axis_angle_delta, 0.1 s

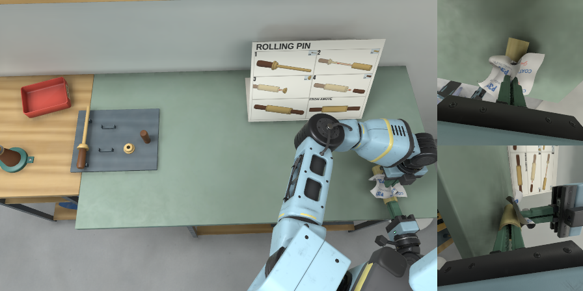R 457 73 42, 71 68 -19, 8 19 98, 7. L 492 107 66, -13 -14 -98, 69 -73 1, 3. Base. Camera -76 362 1097, 29 23 -93, 63 -78 0

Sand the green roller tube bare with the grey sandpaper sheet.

right position: 0.1 0.0 0.0; rotation: 0.50 0.55 -0.67 0.5; gripper: 2.2
left position: -1.0 -0.9 -0.3; rotation: -0.36 0.92 -0.15 0.5; gripper: 0.6
base: 0.0 0.0 0.0
